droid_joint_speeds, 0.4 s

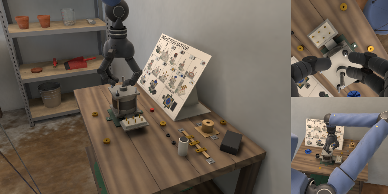R joints 123 30 -115 120 -71 21 32, 642 -103 176, 0 -1 -100, -82 58 0, 28, tips 0 -26 159, 15 25 161, -15 24 160. Torso joints 625. Base. Camera 481 -881 542, 28 84 -47, 95 -31 0

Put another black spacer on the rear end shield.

[-0.01, 0.09, -0.26, -0.23, 0.09, -0.05, -1.45, 0.81, 0.000, 0.000, 0.000, 0.000, -0.002, -0.002, 0.000, 0.000, 0.000, -0.002, 0.000, 0.000, 0.000]
